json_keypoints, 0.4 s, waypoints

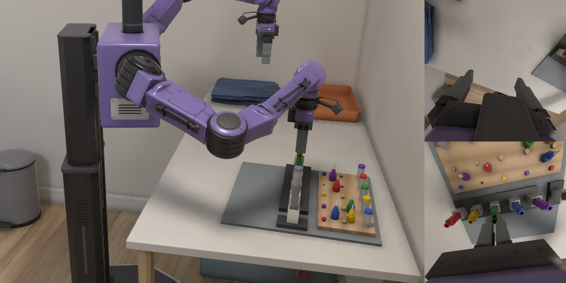R 532 -221 945, 0 0 -100, -31 -95 0, 11. L 501 241 1102, 0 0 -100, 0 -100 0, 94. Base. Camera 115 -1522 1506, 11 92 -38, 99 -11 4
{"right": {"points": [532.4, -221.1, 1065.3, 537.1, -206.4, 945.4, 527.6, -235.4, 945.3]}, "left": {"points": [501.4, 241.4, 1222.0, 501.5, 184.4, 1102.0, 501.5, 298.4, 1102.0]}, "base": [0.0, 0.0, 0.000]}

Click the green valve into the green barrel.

{"right": {"points": [533.2, -221.7, 1058.9, 535.8, -211.4, 939.0, 529.5, -230.3, 938.8]}, "left": {"points": [500.7, 241.5, 1222.5, 500.8, 184.6, 1102.4, 500.8, 298.6, 1102.5]}, "base": [-0.4, 0.0, 0.001]}
